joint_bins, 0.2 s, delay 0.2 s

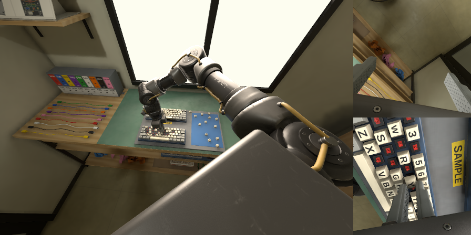R joints 92 15 -123 87 -65 6 -69, 520 -192 839, -9 -11 -99, 78 -63 0, 13. L joints -19 136 23 110 -69 39 134, 432 450 1195, 0 0 -100, 0 100 0, 110. Torso joints 765. Head -33 50. Camera 115 -41 1457, 54 -35 -77, -54 -84 0

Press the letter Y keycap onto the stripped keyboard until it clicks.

128 127 128 129 128 126 129 65 128 128 128 128 128 128 128 255 128 128 128
